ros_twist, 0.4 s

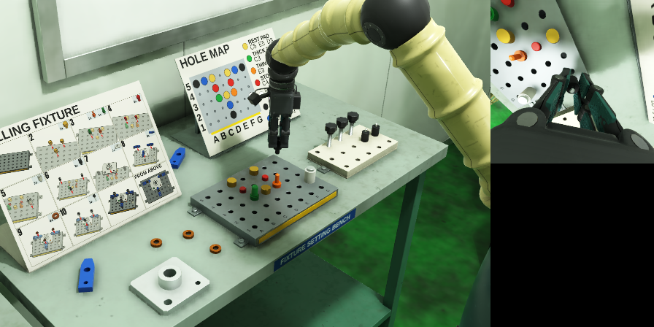R 702 -507 97, 0 -1 -100, 38 -92 1, 18. Camera 290 883 913, 29 -80 -53, -93 -36 3

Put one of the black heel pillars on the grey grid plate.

twist: {linear: {x: 0.006, y: 0.006, z: -0.046}, angular: {x: 0.01, y: 0.00, z: -0.04}}
gripper: {position: 0.000}
